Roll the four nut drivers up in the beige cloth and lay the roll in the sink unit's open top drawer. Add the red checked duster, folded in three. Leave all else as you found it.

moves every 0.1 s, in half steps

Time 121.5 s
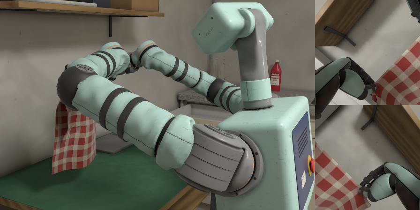C512 R457554584456587523423450539000t515532603i519543605m503537605e559559590 L436554544456587523577550461000t514473603i515461603m505466603e468536448

hold
hold
hold
hold
hold
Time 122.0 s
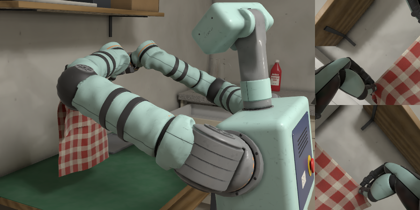C512 R457554584456587523423450539000t515532603i519543605m503537605e559559590 L436554543456587523577550461000t514473603i515461603m505466603e468536448

hold
hold
hold
hold
hold
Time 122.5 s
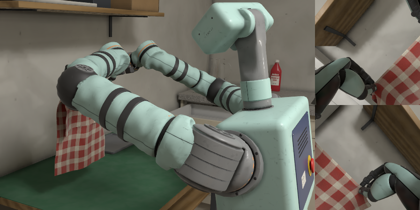C512 R457554584456587523423450539000t515532603i519543605m503537605e559559590 L436554543456587523577550461000t514473603i515461603m505466603e468536448

hold
hold
hold
hold
hold
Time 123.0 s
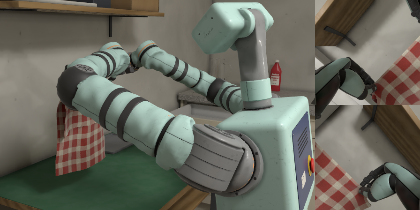C512 R457554584456587523423450539000t515532603i519543605m503537605e559559590 L436554543456587523577550461000t514473603i515461603m505466603e468536448

hold
hold
hold
hold
hold
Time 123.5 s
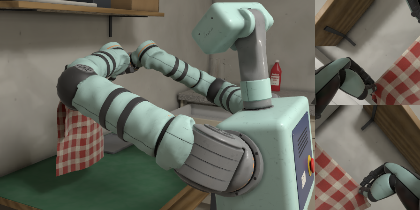C512 R457554584456587523423450539000t515532603i519543605m503537605e559559590 L436554543456587523577550461000t514473603i515461603m505466603e468536448

hold
hold
hold
hold
hold
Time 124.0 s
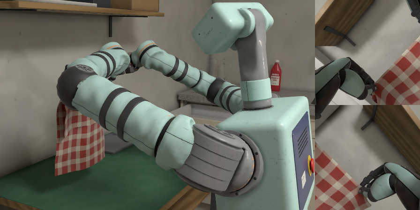C512 R457554584456587523423450539000t515532603i519543605m503537605e559559590 L436554543456587523577550461000t514473603i515461603m505466603e468536448

hold
hold
hold
hold
hold
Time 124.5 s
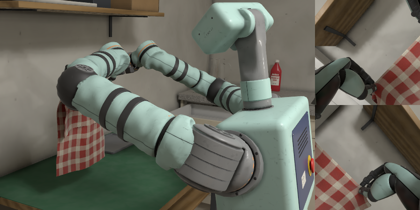C512 R457554584456587523423450539000t515532603i519543605m503537605e559559590 L436554543456587523577550461000t514473603i515461603m505466603e468536448

hold
hold
hold
hold
hold
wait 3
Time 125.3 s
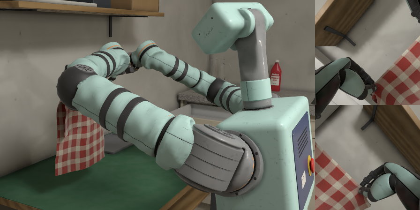C512 R457554584456587523423450539000t515532603i519543605m503537605e559559590 L436554543456587523577550461000t514473603i515461603m505466603e468536448

B500498500
B501495500
B501491500
B501487500
B502482500
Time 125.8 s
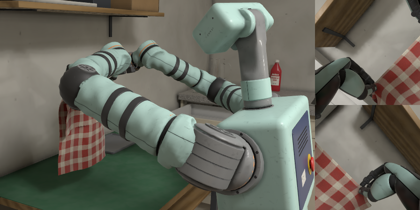C512 R458554587456587523423450539000t515532603i519543605m503537605e561559593 L437554546456587523577550461000t514473603i515461603m505466603e469536452

B502478500
B503474501
B503471501
B503467500
B504463500
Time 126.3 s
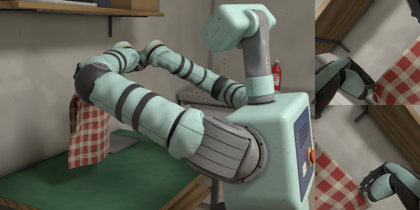C512 R463554601456587523423450539000t515532603i519543605m503537605e566559607 L442554560456587523577550461000t514473603i515461603m505466603e474536465

B505460500
B505456500
B505453500
B505450501
B505447501
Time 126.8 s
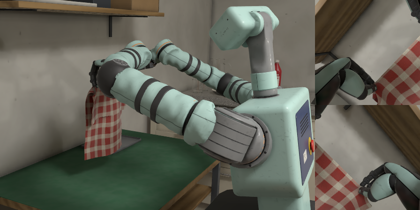C512 R471554624456587523423450539000t515532603i519543605m503537605e574559630 L451554584456587523577550461000t514473603i515461603m505466603e483536489

B506443500
B506441500
L504502500 B506439501
B507437501
B507435500
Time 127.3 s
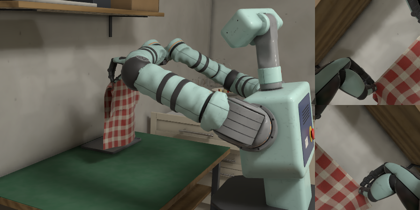C512 R483554655456587523423450539000t515532603i519543605m503537605e586559661 L463554614455587523577550461000t514473603i515461603m505466603e495536519

B507433500
B507431501
B507429501
B507428500
B508427500
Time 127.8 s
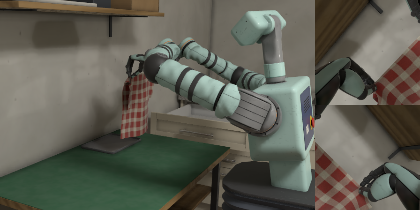C512 R495554687456587523422450539000t515532603i519543605m503537605e599559698 L475554647455587523577550461000t514473603i515461603m505466603e509536555

B508427501
B508426501
B508426501
B508426500
B507426500
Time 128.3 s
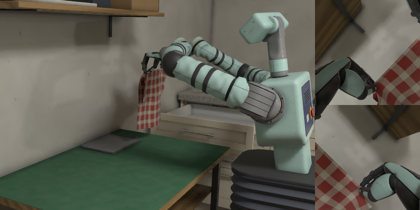C512 R510554729455587522422450539000t515532603i519543605m503537605e613559736 L490554689455587522578550461000t514473603i515461603m505466603e523536594

B507426501
B508427501
B508428500
B507428500
B507429501
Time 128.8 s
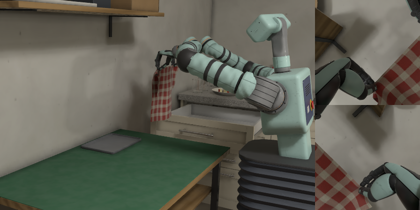C512 R524554767455587522422450539000t515532603i519543605m503537605e627559774 L504554726455587522578550462000t514473603i515461603m505466603e537536631

B507431501
B507433500
B507436500
B507437501
B507440501
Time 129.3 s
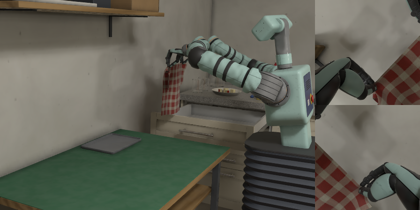C512 R537554801455587522422450538000t515532603i519543605m503537605e639559809 L517554761455587522578550462000t514473603i515461603m505466603e549536666

B506442501
B505445500
B505448500
B505450500
B505453501
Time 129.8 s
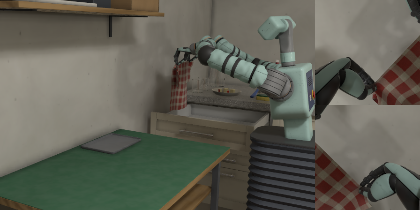C512 R547554827455587522422450538000t515532603i519543605m503537605e647559836 L527554787455586522578550462000t514473603i515461603m505466603e559536693

B505457501
B504461500
B504464500
B503468500
B503471500
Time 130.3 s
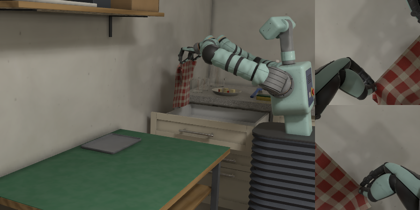C512 R554554850455587522422450538000t515532603i519543605m503537605e654559856 L535554809455587522578550462000t514473603i515461603m505466603e566536713

B503475500
B502479501
B502483501
B501488500
B501492500
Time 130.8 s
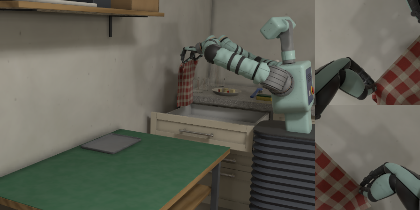C512 R557554859455587522422450538000t515532603i519543605m503537605e658559866 L538554819455587522578550462000t514473603i515461603m505466603e570536723

B501496500
hold
hold
hold
hold
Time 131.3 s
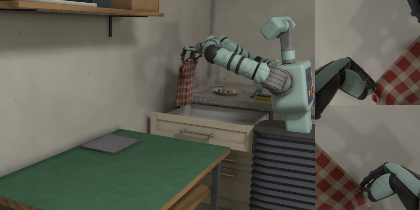C512 R558554860455587522422450538000t515532603i519543605m503537605e658559867 L538554820455587522578550462000t514473603i515461603m505466603e570536724

hold
hold
hold
hold
hold
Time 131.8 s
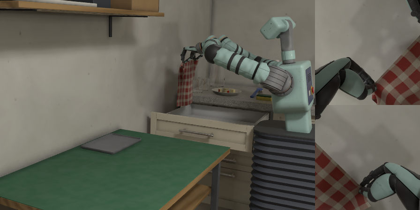C512 R558554860455587522422450538000t515532603i519543605m503537605e658559867 L538554820455587522578550462000t514473603i515461603m505466603e570536724

hold
hold
hold
hold
hold
Re506490502
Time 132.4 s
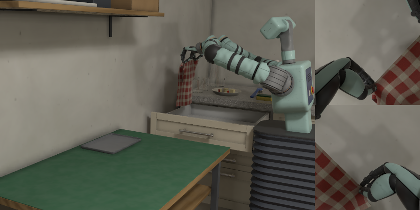C512 R558554860455587522422450538000t515532603i519543605m503537605e658559867 L538554820455587522578550462000t514473603i515461603m505466603e570536724

Re516466503
Re522454503
Re516456499
Re516456497
Re512460497
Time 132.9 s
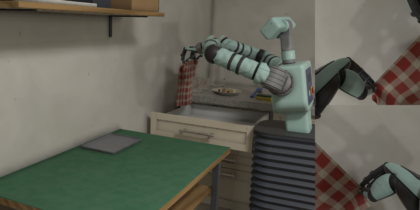C512 R558554860455587522422450538000t515532603i519543605m503537605e663546867 L538554820455587522578550462000t514473603i515461603m505466603e570536724

hold
hold
hold
hold
hold
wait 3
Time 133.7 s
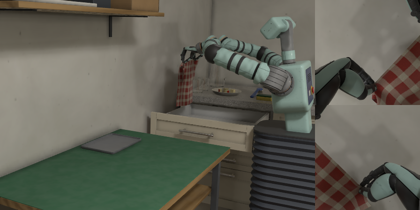C512 R558554860455587522422450538000t515532603i519543605m503537605e664543867 L538554820455587522578550462000t514473603i515461603m505466603e570536724

R504538498500500498500 L504538498500500498500
R506578500498500496500 L506580500498500494500
R504594504498500494500e507536510 L508594501496500494500
R504594502498498494500 L508592499498498494500
R508590499498498494500 L510590497498498494500
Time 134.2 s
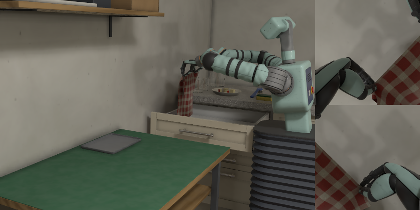C512 R559576862459589520420454538000t515532603i519543605m503537605e666550869 L539576821459589520581545462000t514473603i515461603m505466603e568546726

R512584495496500492500 L514588495498500494500e503546524
R520578493496500492500 L521580491496500492500e505536520
R529572486496500492500 L529570486496500492500
R541562479498500492500 L541560479496500492500
R547554475497500490500 L549554475495500490500
